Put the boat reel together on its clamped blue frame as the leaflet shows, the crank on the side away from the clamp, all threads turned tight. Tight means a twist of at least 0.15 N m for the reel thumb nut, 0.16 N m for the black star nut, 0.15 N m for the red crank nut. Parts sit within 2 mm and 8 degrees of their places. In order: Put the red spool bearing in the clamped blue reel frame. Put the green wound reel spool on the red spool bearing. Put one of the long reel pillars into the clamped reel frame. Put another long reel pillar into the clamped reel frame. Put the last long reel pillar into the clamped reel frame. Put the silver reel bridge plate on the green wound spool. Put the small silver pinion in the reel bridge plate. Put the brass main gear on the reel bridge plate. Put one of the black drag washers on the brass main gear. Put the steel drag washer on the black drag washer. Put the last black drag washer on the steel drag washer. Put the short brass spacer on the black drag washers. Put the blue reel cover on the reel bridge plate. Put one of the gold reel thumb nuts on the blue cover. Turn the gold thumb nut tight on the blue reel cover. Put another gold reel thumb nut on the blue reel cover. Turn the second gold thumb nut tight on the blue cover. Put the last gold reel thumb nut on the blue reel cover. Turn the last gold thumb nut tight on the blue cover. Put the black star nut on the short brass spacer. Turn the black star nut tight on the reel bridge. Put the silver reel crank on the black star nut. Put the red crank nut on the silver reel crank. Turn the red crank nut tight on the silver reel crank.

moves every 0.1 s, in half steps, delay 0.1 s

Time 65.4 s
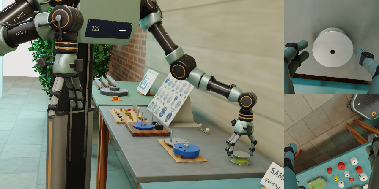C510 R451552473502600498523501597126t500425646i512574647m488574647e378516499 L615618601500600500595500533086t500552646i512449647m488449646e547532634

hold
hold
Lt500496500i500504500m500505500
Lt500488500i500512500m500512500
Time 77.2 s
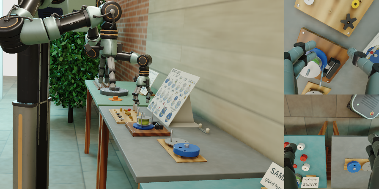C510 R473542537503600500470501595126t500425646i512574647m488574647e397506521 L505594728501600500577499563056t500538646i512465647m488464647e429523751

L492508563t500495500i500505500m500505500
L492508563t500495500i500505500m500505500
L492510563t500495500i500505500m500505500
L492510563500502503500t500498500i500501500m500502500
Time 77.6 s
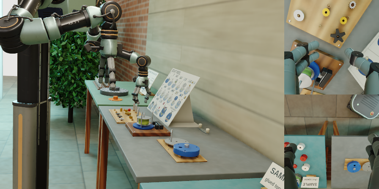C510 R473542537503600500470501595126t500425646i512574647m488574647e397506521 L504596741501600500577499563045t500532646i512470647m488470647e430514761

L492508563t500495499i500504499m500505499
L492508563500500500500t500495500i500505500m500506500
L494510562t500495500
L493510560t500496500i500504500m500505500
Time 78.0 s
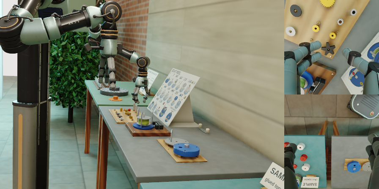C510 R473542537503600500470501595126t500425646i512574647m488574647e397506521 L503598754500600500578500563035t500527645i512474646m488474647e431508766

L491508562t500495500i500505500m500505500
L491508562t500495500i500505500m500505500
L493508558t500496500m500505500
L495506548t500499500i500501500m500501500
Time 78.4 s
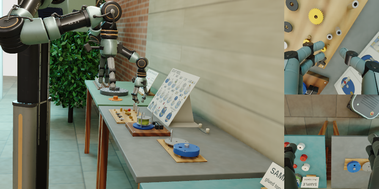C510 R473542537503600500470501595126t500425646i512574647m488574647e397506521 L501601767500600500578500563024t500521645i512480646m488480647e432503769

L497502528t500496499i500503499m500504499
L498500510t500498500i500502500m500501500
Lt500497499m500503499
Lt500495498i500504499m500505498
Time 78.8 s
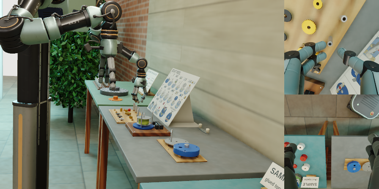C510 R473542537503600500470501595126t500425646i512574647m488574647e397506521 L501602774500600500578500563017t500518645i512483646m488484646e433502770

Lt500499500i500501500m500501500
Lt500497500i500502500m500502500
Lt500503502i500499501m500497501
L497498497t500502501
hold
Li500499500
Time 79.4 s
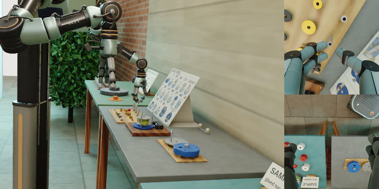C510 R473542537503600500470501595126t500425646i512574647m488574647e397506521 L501602774500600500578500563015t500517645i512484646m488485646e433502770

hold
hold
L498520501
L498542501
L499552498
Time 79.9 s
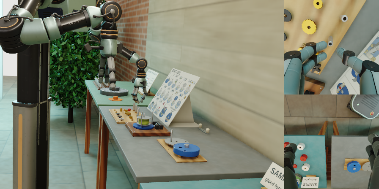C510 R473542537503600500470501595126t500425646i512574647m488574647e397506521 L501603774500600500578500563017t500517645i512484647m488484646e433504769

L499542498
L499526498
hold
hold
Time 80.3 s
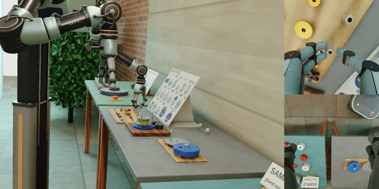C510 R473542537503600500470501595126t500425646i512574647m488574647e397506521 L501612773500600500578500563017t500517645i512483647m488484646e434512762

hold
hold
L497498500t500496500i500504500m500503500
Lt500495500i500505500m500504500
Lm500504500
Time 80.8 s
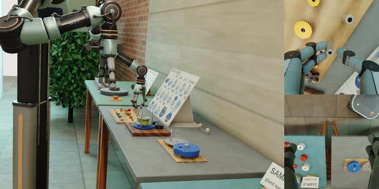C510 R473542537503600500469501595126t500425646i512574647m488574647e397506521 L501612773500600500578500563016t500517645i512484647m488484646e434512762

Lt500495500i500505500m500504500
Lt500495500i500505500m500504500
Lt500495500i500505500m500504500
Lt500501500i500505500m500505500
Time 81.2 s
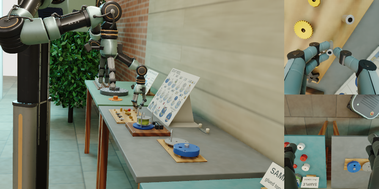C510 R473542537503600500470501595126t500425646i512574647m488574647e397506521 L501612773500600500578500563005t500511645i512490647m488489646e434512762

Lt500498499i500502499m500502499
Lt500495497i500503498m500502498
Li500501499m500501499
Lt500493498i500502499m500503499
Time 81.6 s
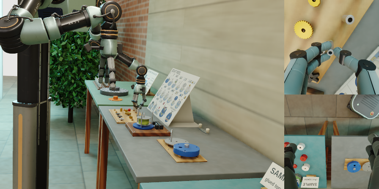C510 R473542537503600500470501595126t500425646i512574647m488574647e397506521 L501612773500600500578500563003t500511646i512492647m488490646e434512762

Lt500495499i500502499
Lt500496499m500505498
L497496500
L499482498
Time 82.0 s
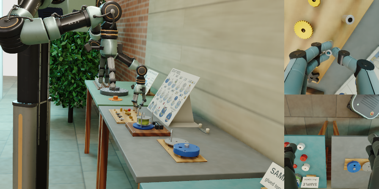C510 R473542537503600500470501595126t500425646i512574647m488574647e397506521 L501612773500600500578500563000t500508645i512492646m488489647e434512762

L502468493
L509460461
L517458424
L526456396
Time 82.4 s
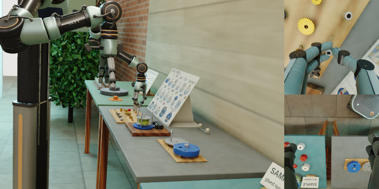C510 R473542537503600500470501595126t500425646i512574647m488574647e397506521 L502607770500600500578500563000t500508645i512492646m488489646e433509765

L530456385
L530456382
L528456386500498500500
L528456386
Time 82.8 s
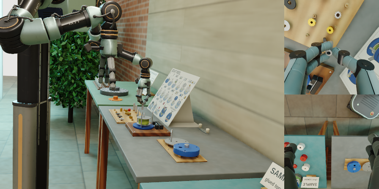C510 R473542537503600500470501595126t500425646i512574647m488574647e397506521 L508599748500600500578500563000t500508645i512492646m488489646e433515760

L529458388
L531456384
L530458385498498501500
L530462382
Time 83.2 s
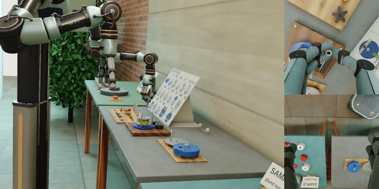C510 R473542537503600500469501595126t500425646i512574647m488574647e397506521 L514590724500600500577499564000t500508645i512492646m488489646e437527744

L528472386
L523482406
L515494433
L506500466
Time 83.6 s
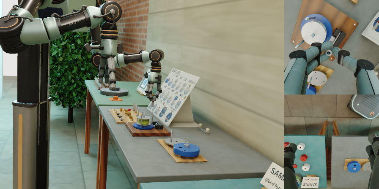C510 R473542537503600500470501595126t500425646i512574647m488574647e397506521 L521584701500600500577500564000t500508645i512492646m488489646e444536721

L501500492
hold
hold
hold
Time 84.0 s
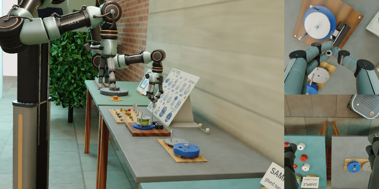C510 R473542537503600500470501595126t500425646i512574647m488574647e397506521 L522584697500600500577500564000t500508645i512492646m488489646e445537715

hold
hold
L500500503
hold
